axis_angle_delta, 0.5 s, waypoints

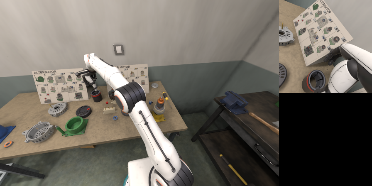R 737 438 160, -1 0 -100, 77 64 0, 100, tips 21 6 177, 33 127 178, 8 127 178, -14 57 94, -31 56 84. Base. Camera 25 143 655, 74 -13 -66, -17 -98 0

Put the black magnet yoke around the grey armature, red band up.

position: 0.4 -0.7 -7.7; rotation: -0.71 0.57 0.41 0.1; gripper: 10.0; thumb: 0.0 0.0 0.0; index: 0.0 0.0 0.0; middle: 0.0 0.0 0.0; ring: 0.0 0.0 0.0; little: 0.1 0.0 0.0
base: 0.0 0.0 0.0
